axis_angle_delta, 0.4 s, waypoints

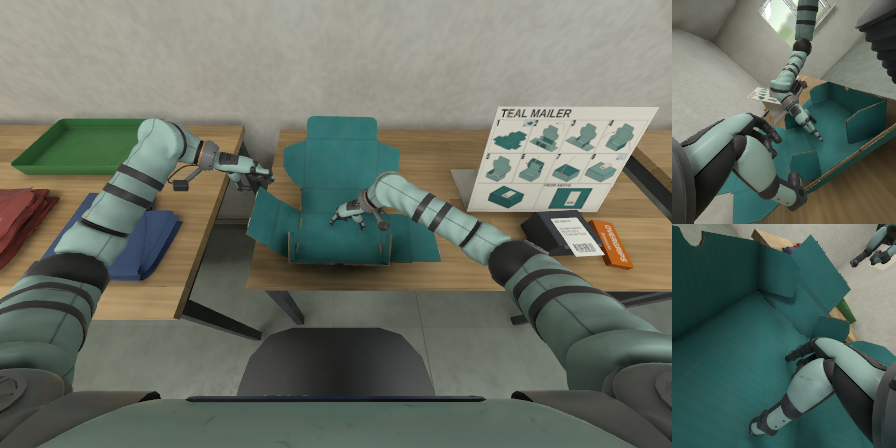R 483 -32 11, 1 1 -100, 18 98 1, 59, tips 13 -10 103, 13 87 104, 5 37 63. L 499 190 167, 3 -31 -95, -8 95 -31, 29, tips 13 -10 91, 13 -68 92, 5 -36 63. Base. Head 0 52. Camera 118 1 595, 53 0 -85, 0 -100 0

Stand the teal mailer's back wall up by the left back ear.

right position: -0.2 -0.2 -1.1; rotation: -0.88 0.33 0.33 1.3; gripper: 4.4; thumb: 0.0 0.5 0.1; index: 0.2 -1.3 0.3; middle: 0.0 0.0 0.0
left position: 4.4 -6.9 -3.5; rotation: 0.99 0.09 -0.10 15.0; gripper: 2.9; thumb: 0.0 0.0 0.0; index: 0.0 0.0 0.0; middle: 0.0 0.0 0.0
base: 0.0 0.0 0.0
